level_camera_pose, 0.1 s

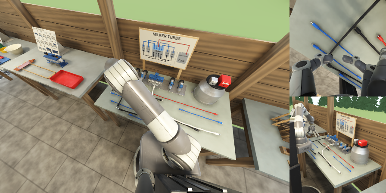R -228 740 566, -2 100 1, 96 1 27, 25, tips 0 -25 157, 30 124 157, 0 23 160, -30 122 159. Base. Head 2 56. Camera 863, 0 83 56, 100 0 0
R443685391498600501596501527025t500500500i500500500m500500500r500500500 B500500500 E500500

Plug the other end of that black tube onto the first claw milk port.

R440686385503600499600497494025r500504496
